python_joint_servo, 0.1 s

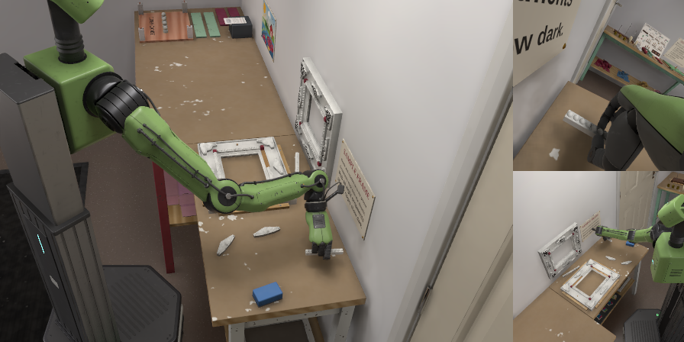R joints 21 44 60 -99 112, 387 -647 43, 2 -10 -99, -69 -73 6, 2, tips 18 34 106, 18 59 108, 6 44 64, -10 42 56. Torso joints 726. Base. Camera -485 -1137 1171, 58 51 -64, 68 -73 3
arm.servo_j([0.366, 0.761, 1.041, -1.734, 1.955])
arm.gripper.move(0.002)
arm.move_thumb(0.018, 0.034, 0.106)
arm.move_index(0.018, 0.059, 0.108)
arm.move_middle(0.006, 0.044, 0.064)
arm.move_ring(-0.010, 0.042, 0.056)
torso.move(0.726)
base.move(0.000, 0.000, 0.000)

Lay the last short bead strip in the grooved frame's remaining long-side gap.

arm.servo_j([0.319, 0.768, 1.221, -1.796, 1.856])
arm.gripper.move(0.000)
arm.move_thumb(0.019, 0.039, 0.103)
arm.move_index(0.019, 0.053, 0.105)
base.move(0.000, 0.000, -0.001)
